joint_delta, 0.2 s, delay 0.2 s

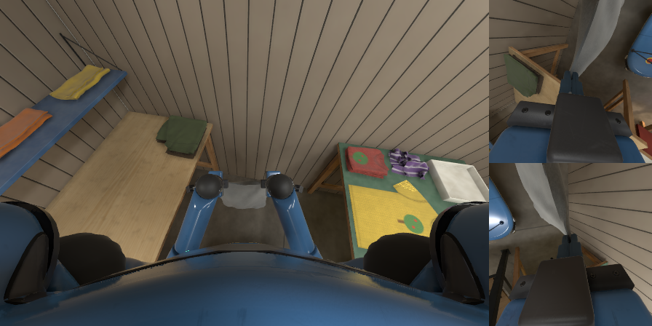R joints -26 -11 138 -13 -101 -69, 403 -107 212, 47 -1 -88, 88 0 47, 4. L joints -26 -11 138 -12 -101 -69, 402 109 211, 47 0 -88, -88 0 -47, 3. Torso joints 727. Base. Head 0 58. Camera 96 2 859, 53 0 -85, 0 -100 0

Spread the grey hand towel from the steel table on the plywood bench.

R500502498501498499497 L502501499502499499498 B549475600
